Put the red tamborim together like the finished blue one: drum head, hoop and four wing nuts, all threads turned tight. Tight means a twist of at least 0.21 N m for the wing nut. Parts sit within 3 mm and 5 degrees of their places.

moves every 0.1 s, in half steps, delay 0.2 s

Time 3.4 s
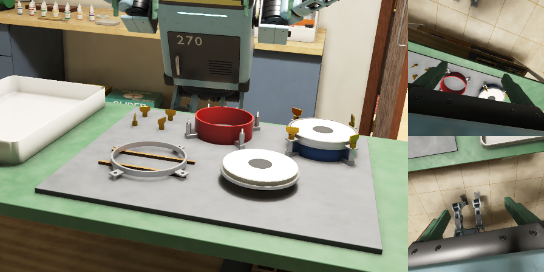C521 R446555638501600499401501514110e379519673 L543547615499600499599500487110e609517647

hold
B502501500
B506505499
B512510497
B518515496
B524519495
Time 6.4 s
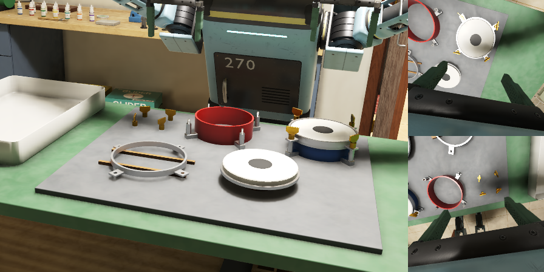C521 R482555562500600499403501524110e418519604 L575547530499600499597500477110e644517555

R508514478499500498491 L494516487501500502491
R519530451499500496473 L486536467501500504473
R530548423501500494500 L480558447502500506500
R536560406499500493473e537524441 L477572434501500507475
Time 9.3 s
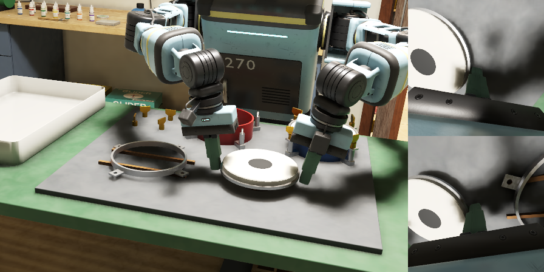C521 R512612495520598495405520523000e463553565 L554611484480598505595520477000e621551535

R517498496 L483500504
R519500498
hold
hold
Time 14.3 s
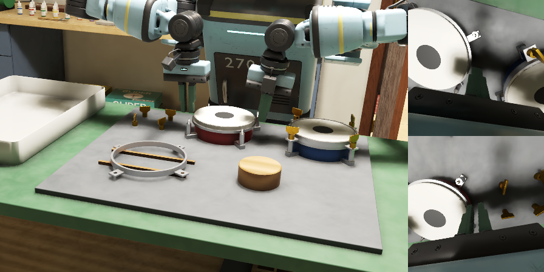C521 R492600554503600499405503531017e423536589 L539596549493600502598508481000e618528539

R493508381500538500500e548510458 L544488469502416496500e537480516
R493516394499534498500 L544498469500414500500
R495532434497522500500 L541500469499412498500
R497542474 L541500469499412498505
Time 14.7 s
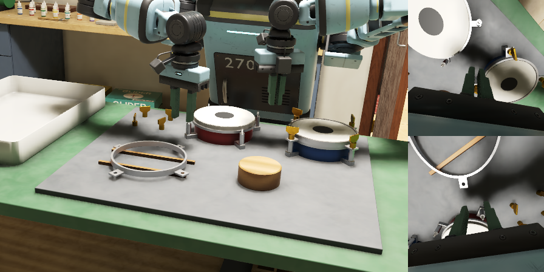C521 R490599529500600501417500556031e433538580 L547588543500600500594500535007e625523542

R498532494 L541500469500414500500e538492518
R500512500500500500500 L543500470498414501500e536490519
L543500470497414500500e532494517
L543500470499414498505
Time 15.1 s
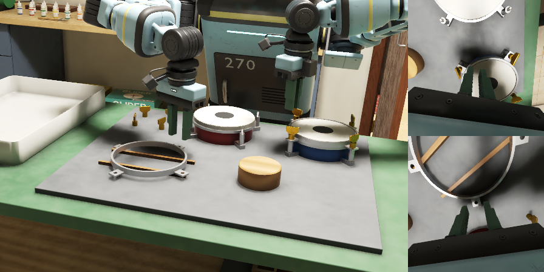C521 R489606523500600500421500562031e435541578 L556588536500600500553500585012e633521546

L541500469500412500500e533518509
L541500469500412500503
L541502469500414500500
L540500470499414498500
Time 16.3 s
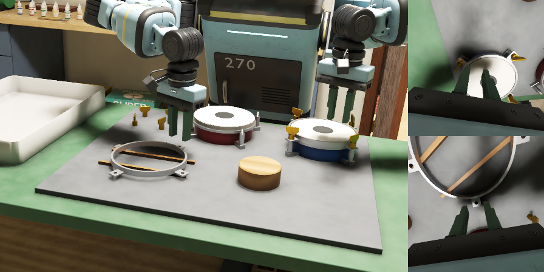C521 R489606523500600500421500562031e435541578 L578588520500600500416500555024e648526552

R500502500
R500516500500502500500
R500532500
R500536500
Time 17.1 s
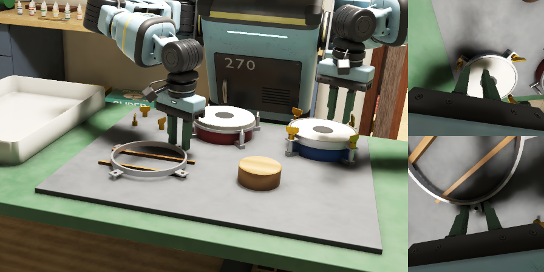C521 R489613524500600500422500562031e435545577 L578588520500600500416500555024e648527552

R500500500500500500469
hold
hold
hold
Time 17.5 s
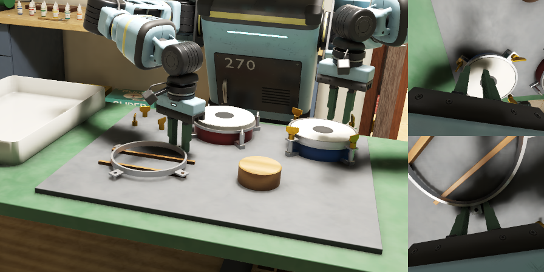C521 R489614523500600500422500562022e435545577 L578588520500600500416500555024e648527552

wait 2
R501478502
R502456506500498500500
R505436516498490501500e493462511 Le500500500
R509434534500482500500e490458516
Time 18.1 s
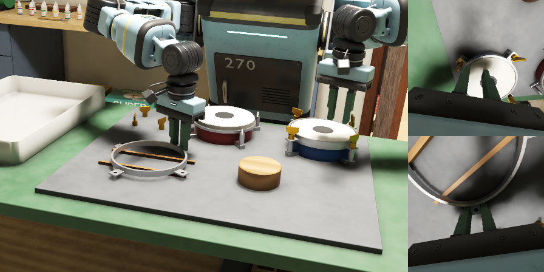C521 R489610524500600500422500562020e434543578 L578589520500600500416500555024e648527552

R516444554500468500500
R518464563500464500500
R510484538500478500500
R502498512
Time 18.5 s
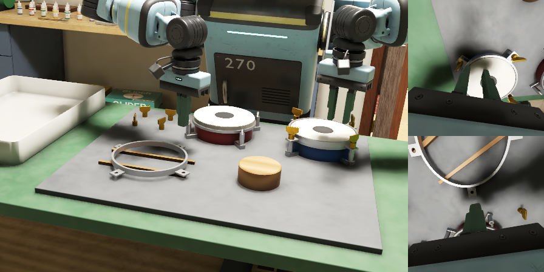C521 R492598532500600499412500547000e431536582 L578589520500600500416500555024e648527552

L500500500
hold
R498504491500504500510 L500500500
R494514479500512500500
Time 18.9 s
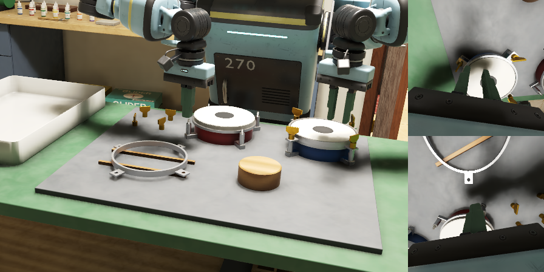C521 R493597535500600499409500542000e431536582 L578588520500600500416500555024e648527552

R489526465500520500526
R486534452500526500500
R486532455500524500508
R492528468500518500500
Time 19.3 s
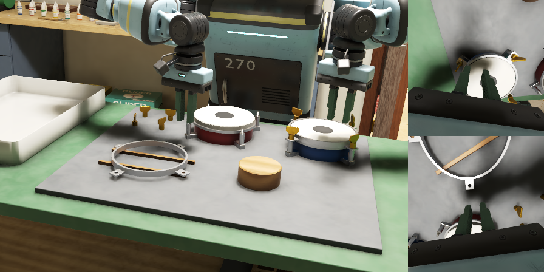C521 R491601530500600500414500552026e433539580 L578588520500600500416500555024e648527552

R495518481500510500500
hold
R499502498500502500500
hold
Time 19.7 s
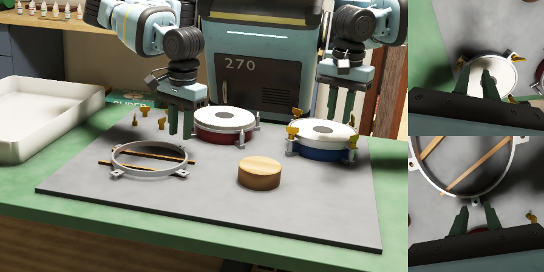C521 R489606524500600500421500561032e435541578 L578588520500600500416500555024e648527552

hold
R501518502
R501536502500502500500
R501540502
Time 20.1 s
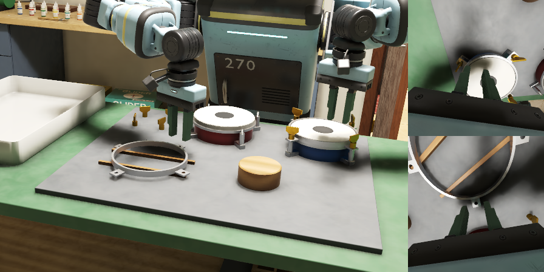C521 R489606524500600500421500562032e435541578 L578588520500600500416500555024e648527552

R500532500
R500518500
hold
hold
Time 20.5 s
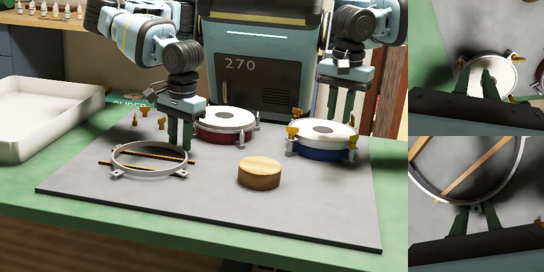C521 R489614524500600500422500562032e435546577 L578588520500600500416500555024e648527552

R500500500500500500468
hold
hold
hold
hold
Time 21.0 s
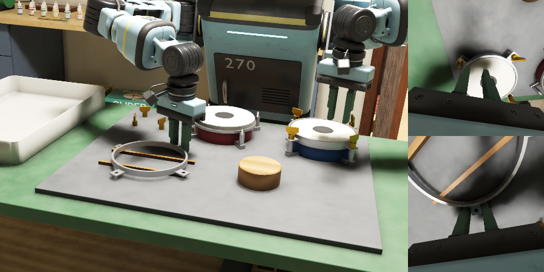C521 R489614524500600500422500562020e435546577 L578588520500600500416500555024e648527552

hold
R501480502
R501456504500498500500e497472505
R503436516498490501500e493462511
R508432532498482501500e488458517
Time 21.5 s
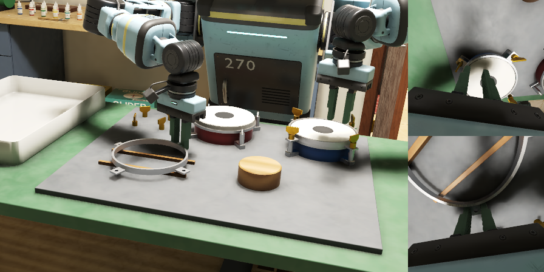C521 R490610524500600500422500562020e434543578 L578589520500600500416500555024e648527552

R516442554500468500500
R521464573500458500500
R526478582500450500500
R525494588501448502500
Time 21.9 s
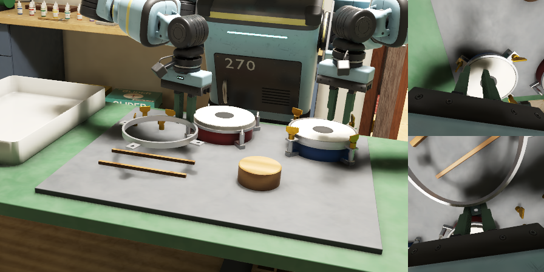C521 R493598535500600499410500543020e431536582 L578588520500600500416500555024e648527552

R525498588500448500500
R525500588502448499500e489494512
R527500589502448499500e492490509
R525500588500448500500e498494504
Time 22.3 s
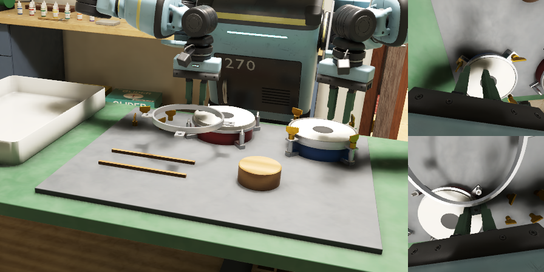C521 R499597554500600500400500504020e427535585 L578588520500600500416500555024e648527552

R523500582500452500500e503496500
R521502573501458502500e506496495
R517500556500466500500e506496495
R513500538502476499500e506500495
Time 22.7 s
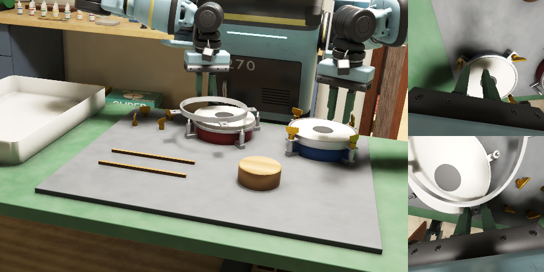C521 R504597572500600499405500468020e428534585 L578588520500600500416500555024e648527552

R506500521502488499500e502498499
hold
hold
hold
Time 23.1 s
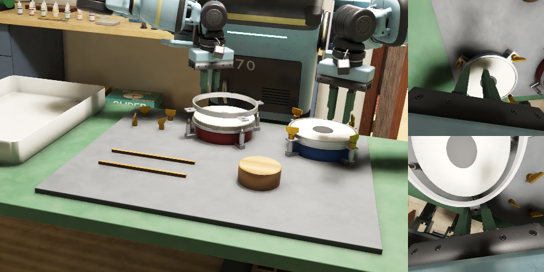C521 R505597578500600500409500458020e428534585 L578588520500600500416500555024e648527552

R502514499
R503528500
R503530500
R500522500
R500516500497500500500
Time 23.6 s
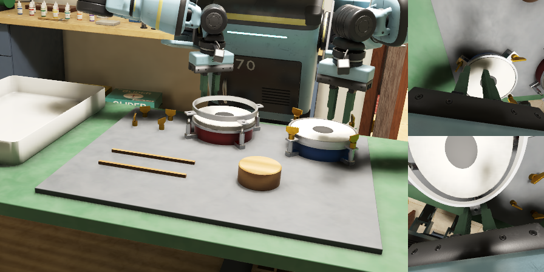C521 R506601578500600500409500458020e429536584 L578588520500600500416500555024e648527552

R500514500
R500514500
R500514500
R500508500
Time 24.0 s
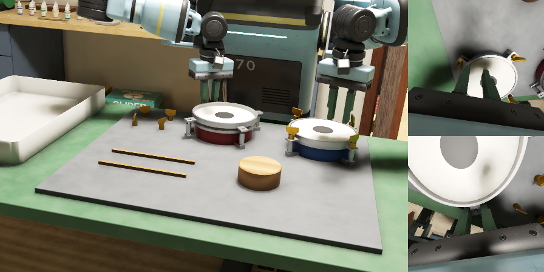C521 R506605578500600499409500458020e429539583 L578588520500600500416500555024e648527552

hold
hold
R500500500
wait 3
R500500500500500500510
hold
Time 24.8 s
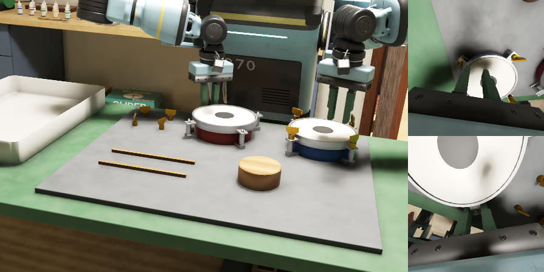C521 R506606578500600499409500458020e429539583 L578588520500600500416500555024e648527552

hold
hold
R499492498
R497470497500504500500
R483458488500518500500
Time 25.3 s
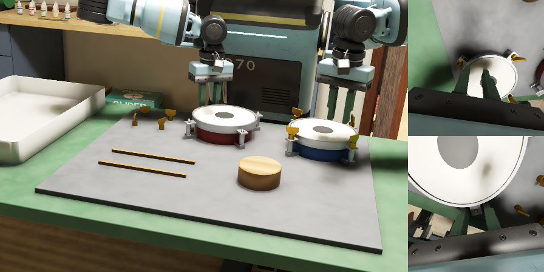C521 R506605578500600499409500458030e429539583 L578588520500600500416500555024e648527552

R451468468500548500497
R421484448500576500500e442496558
R407494440500590500497e443500563
R407500440500590500497e447510559
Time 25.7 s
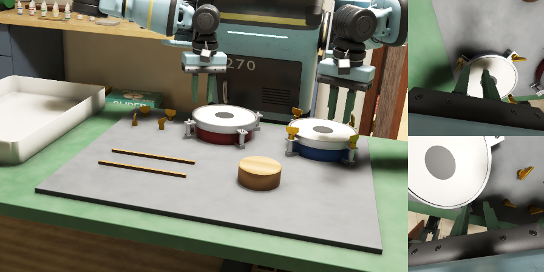C521 R496599571500600500400500490027e421536591 L578588520500600500416500555024e648527552

R413506442500586500500e463512546
R431516453500570500500
R461528475498538501500
R485532491498512501500
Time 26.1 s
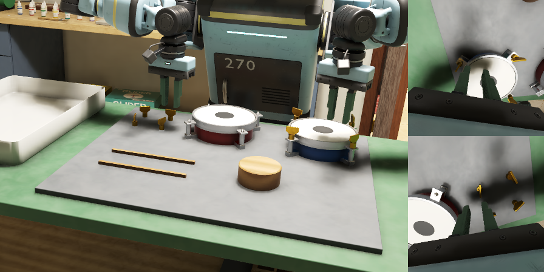C521 R477600559501600500414500551024e412539602 L578589520500600500416500555024e648527552

R499520498
hold
hold
hold
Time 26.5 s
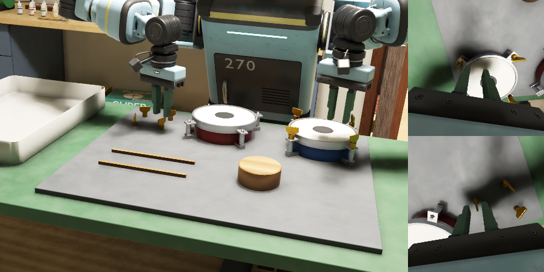C521 R475604558500600499417500555024e412541602 L578588520500600500416500555024e648527552

R500514500
R497528500500502500500
R498530501
R500522500
R500514500
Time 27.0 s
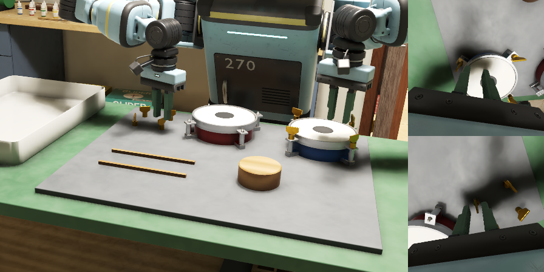C521 R475608558500600500417500556024e411543601 L578588520500600500416500555024e648527552

hold
R500500500
R500500500500500500476
hold
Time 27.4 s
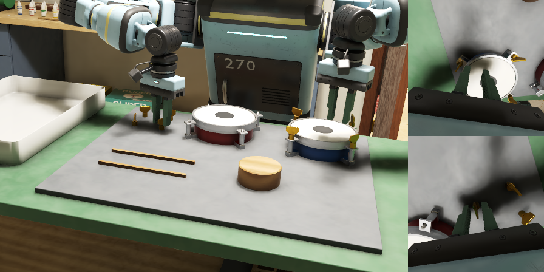C521 R475611558500600499417500556024e411544601 L578588520500600500416500555024e648527552

hold
hold
hold
hold
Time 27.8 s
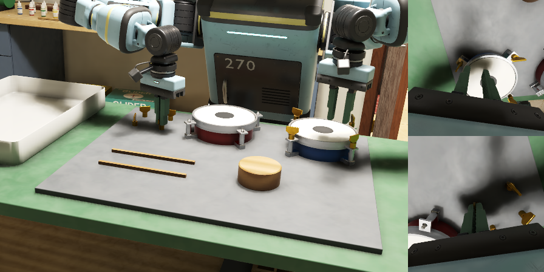C521 R475611558500600499417500556003e411544601 L578588520500600500416500555024e648527552

R502476499
R506450498502498499500e506470501
R522430489500494500500
R540426480501488502500
R567444465501482502500
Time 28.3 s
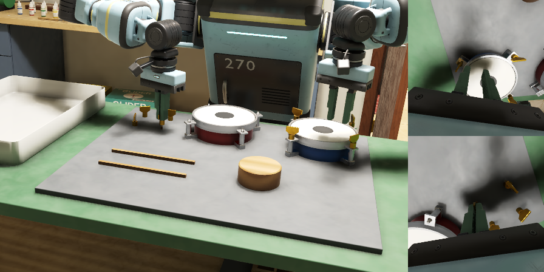C521 R476604557500600500417500555003e413539600 L578588520500600500416500555024e648527552

R588470456500478500500
R597490451500474500500e580486424
R599498450500474500500e587488429
R600500452500474500500e587496436
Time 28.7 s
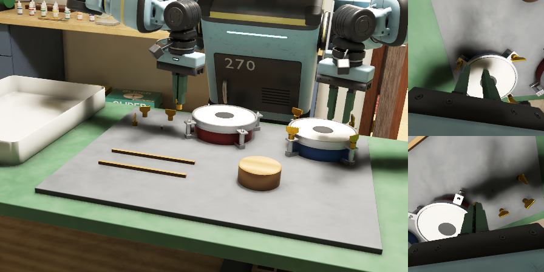C521 R492593550500600500409500542003e427534586 L578589520500600500416500555024e648527552

R600500452499474498500e588504443
R594500454499476498500e587506452
R582500458499478498500e582506461
R564500468499482498500
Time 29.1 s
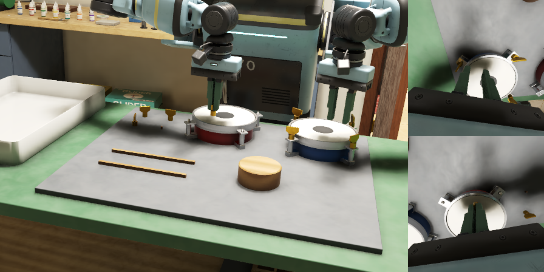C521 R514593539500600501403500524003e447534573 L578588520500600500416500555024e648527552

R545500479500488500500
R522500489
hold
R499500498499500498500
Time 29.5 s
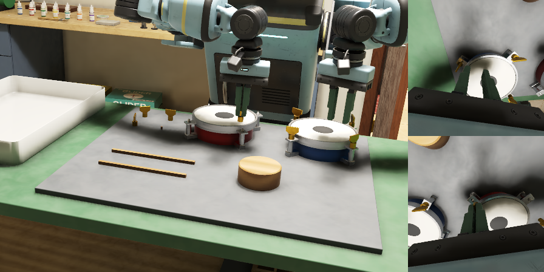C521 R527593533500600501401499512003e458535568 L578589520500600500416500555024e648527552

hold
R500502500
R501512502
R500524503
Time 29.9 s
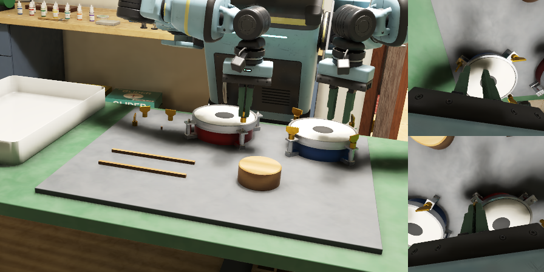C521 R527593533500600500401500512003e458535569 L578588520500600500416500555024e648527552

R500522503498500501500
R500516500
R500514500
R500512500500508500500
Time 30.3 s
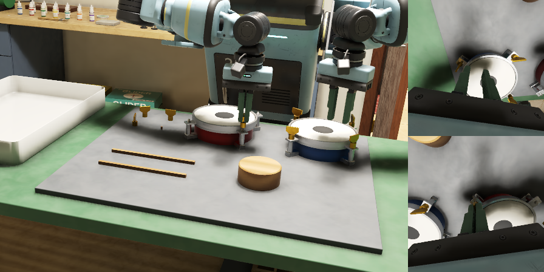C521 R527597533500600500401500512003e458537568 L578588520500600500416500555024e648527552

R500506500500544500500
R500504500500582500500e504486502
R500504500500600500500
R500504500500602500500
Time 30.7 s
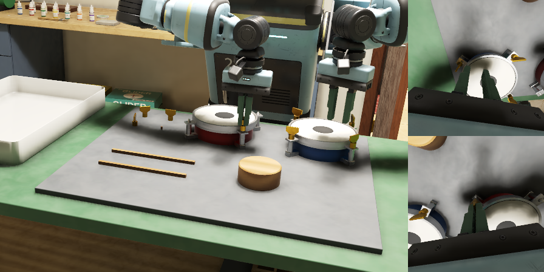C521 R527599533500600500406500534003e458536568 L578588520500600500416500555024e648527552

R500504500500604500500
R500504500498604501500
R500504500498604501500e510480502
R500502500500598500500
